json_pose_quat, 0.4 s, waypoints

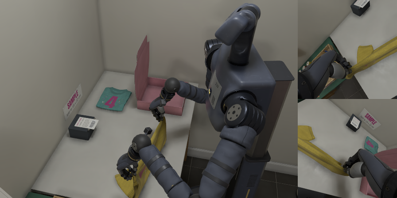R 319 -181 185, -24 10 -96, 89 -37 -26, 0, tips 12 41 124, 21 50 125, 1 51 126, -13 47 121, -28 49 109. L 457 150 184, -24 10 -97, -89 36 26, 0, tips 15 -40 125, 22 -53 126, 5 -51 125, -13 -47 121, -27 -49 110. Base. Camera 417 977 1264, -3 -77 -63, -100 4 0
{"right": {"position": [0.319, -0.181, 0.185], "rotation": [0.110, -0.823, -0.553, 0.073], "gripper": 0.000, "thumb": [0.012, 0.041, 0.124], "index": [0.021, 0.050, 0.125], "middle": [0.001, 0.051, 0.126], "ring": [-0.013, 0.047, 0.121], "little": [-0.028, 0.049, 0.109]}, "left": {"position": [0.457, 0.150, 0.184], "rotation": [0.073, 0.553, -0.822, -0.110], "gripper": 0.000, "thumb": [0.015, -0.040, 0.125], "index": [0.022, -0.053, 0.126], "middle": [0.005, -0.051, 0.125], "ring": [-0.013, -0.047, 0.121], "little": [-0.027, -0.049, 0.110]}, "base": [0.000, 0.000, 0.000]}

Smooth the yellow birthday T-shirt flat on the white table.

{"right": {"position": [0.336, -0.188, 0.168], "rotation": [0.149, -0.817, -0.548, 0.098], "thumb": [0.021, 0.082, 0.100], "index": [0.018, 0.026, 0.113], "middle": [0.005, 0.039, 0.119]}, "left": {"position": [0.480, 0.140, 0.168], "rotation": [0.099, 0.548, -0.818, -0.148], "thumb": [0.021, -0.081, 0.101], "index": [0.018, -0.028, 0.113], "middle": [0.005, -0.039, 0.119], "little": [-0.028, -0.049, 0.110]}}
